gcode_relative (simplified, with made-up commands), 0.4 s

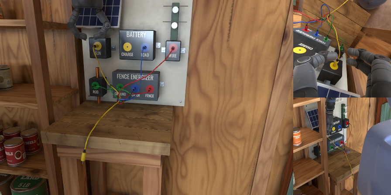R 762 144 1080, 10 7 -99, -72 69 -2, 23, tips 0 -23 158, 15 22 160, -15 23 160. Camera 160 -465 1093, 83 48 -29, 50 -86 2

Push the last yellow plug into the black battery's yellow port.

G91 G1 X-50.5 Y-42.3 Z-36.9 A-4.2 B4.0 C27.4 S23.7
